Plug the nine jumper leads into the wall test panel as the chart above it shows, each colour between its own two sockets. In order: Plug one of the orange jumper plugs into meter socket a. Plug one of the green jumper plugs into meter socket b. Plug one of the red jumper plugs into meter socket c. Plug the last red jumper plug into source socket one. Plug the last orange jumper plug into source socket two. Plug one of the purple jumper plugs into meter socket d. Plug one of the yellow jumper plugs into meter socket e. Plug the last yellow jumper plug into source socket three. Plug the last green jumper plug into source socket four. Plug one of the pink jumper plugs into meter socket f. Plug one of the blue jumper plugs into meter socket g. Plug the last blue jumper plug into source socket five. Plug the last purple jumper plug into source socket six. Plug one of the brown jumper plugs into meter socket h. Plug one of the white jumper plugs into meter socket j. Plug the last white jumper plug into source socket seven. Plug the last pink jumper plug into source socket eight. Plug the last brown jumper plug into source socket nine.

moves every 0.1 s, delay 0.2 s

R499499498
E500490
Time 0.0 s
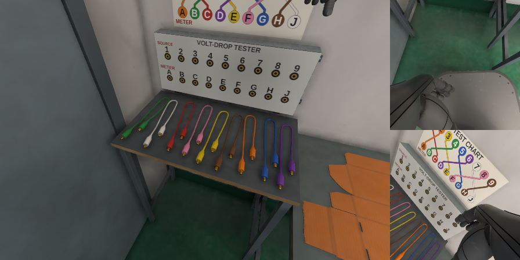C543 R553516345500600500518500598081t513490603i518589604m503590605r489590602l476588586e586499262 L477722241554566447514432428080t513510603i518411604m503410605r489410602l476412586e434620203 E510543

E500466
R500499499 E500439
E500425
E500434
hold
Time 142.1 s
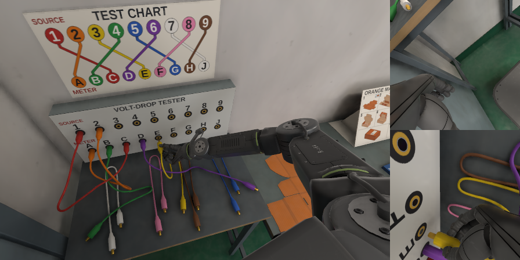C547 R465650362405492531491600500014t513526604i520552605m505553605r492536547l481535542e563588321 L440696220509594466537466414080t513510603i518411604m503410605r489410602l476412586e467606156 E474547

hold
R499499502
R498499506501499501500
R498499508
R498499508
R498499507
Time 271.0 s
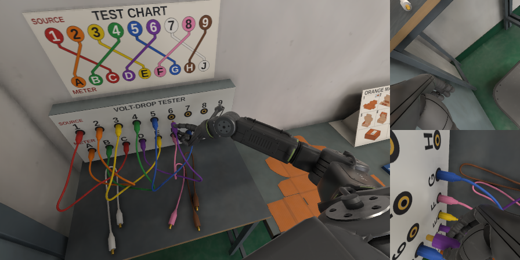C547 R481624364405496532493599492014t511525605i519550605m505552605r491536547l482535543e582598304 L440695220509594466537466414080t513510603i518411604m503410605r489410602l476412586e467606156 E474547

hold
R499500499
R499500498
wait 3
R499499504500499500500
R498499508500498500500
R497499511
R497499512500498500500
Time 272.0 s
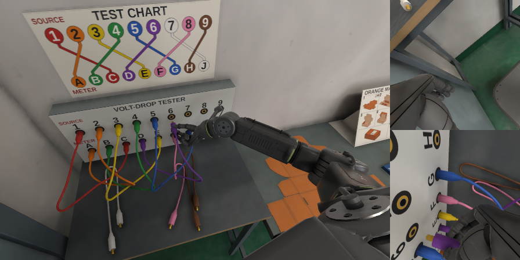C547 R481624364405496532493599492014t511525605i519550605m505552605r491536547l482535543e581598305 L440695220509594467537466414080t513510603i518411604m503410605r489410602l476412586e467606156 E474547

R498499511
R498499510
R498499509
R498499508
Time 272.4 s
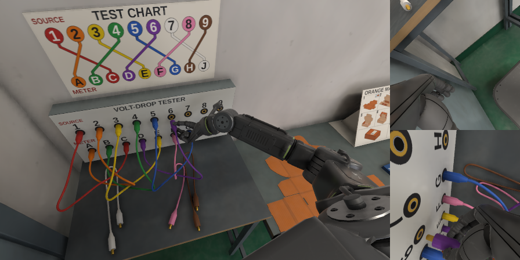C547 R480624368405496530493599492014t511525605i519550605m505552605r491536547l482535543e579598306 L440695220509594466537466414080t513510603i518411604m503410605r489410602l476412586e467606156 E474547

R498499507
R497499506
R498499504
hold
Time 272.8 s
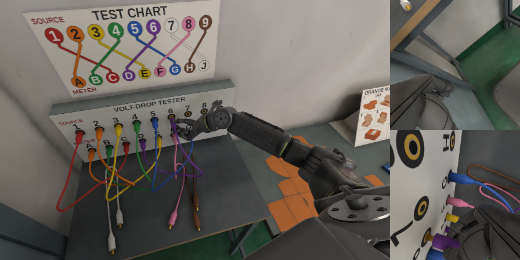C547 R480624370405496530493599491014t511525605i519550605m505552605r491536547l482535543e577598307 L440695220509594466537466414080t513510603i518411604m503410605r489410602l476412586e467606156 E474547

hold
hold
R497500505
R496500509t506528488
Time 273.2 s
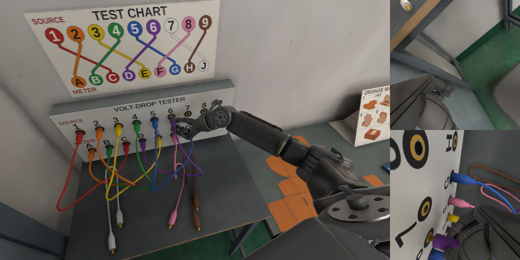C547 R479624371405496530493599492014t511525605i519550605m505552605r491536547l482535543e576599308 L440695220509594467537466414080t513510603i518411604m503410605r489410602l476412586e467606157 E474547

R495500512
R495499513i499486494
R495499514t507528488m499485493
R495498516t509529488
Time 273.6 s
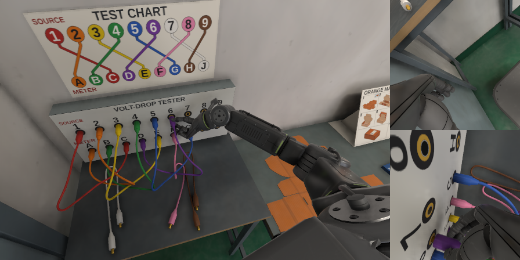C547 R479624373404496529493599491013t509525604i519550605m505552605r491536547l482535543e574599309 L440695220509594467537466414080t513510603i518411604m503410605r489410602l476412586e467606157 E474547

R495498517
R495498517t508529488
hold
hold
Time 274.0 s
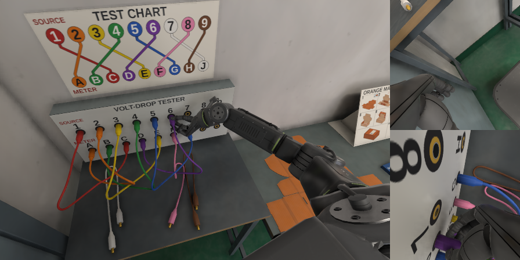C547 R478624376404496529493599491012t506526604i521549605m504552605r491536547l482535543e571599311 L440695221509594467537466414080t513510603i518411604m503410605r489410602l476412586e467606158 E474547

R496499506
R498499500t510527489i497488495m501485493
R499500496
R500500493
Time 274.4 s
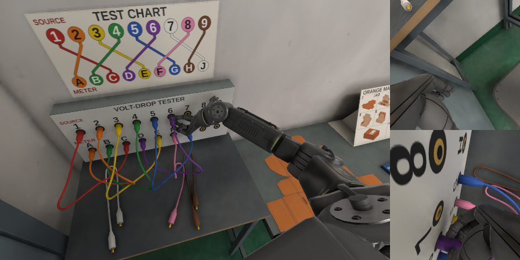C547 R478624376405496529493599491012t505526604i521549605m504552605r491536547l482535543e571599311 L440695221509594467537466414080t513510603i518411604m503410605r489410602l476412586e467606158 E474547

R500500493501500500500
hold
hold
Rt506526489i497489496m499487494
